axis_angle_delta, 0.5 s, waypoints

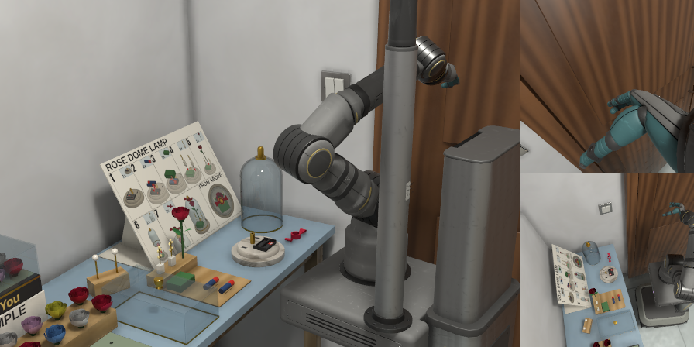R 78 -232 491, 73 -49 -48, -60 -79 -11, 81, tips 13 -10 103, 17 89 104, 3 82 105. Base. Camera -621 1214 867, 59 -73 -35, -78 -63 -2

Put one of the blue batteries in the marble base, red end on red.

position: 0.0 0.0 0.0; rotation: 0.88 0.47 0.07 0.1; gripper: 6.1; thumb: 0.0 0.0 0.0; index: -0.4 0.0 0.0; middle: 0.2 -4.5 -4.2
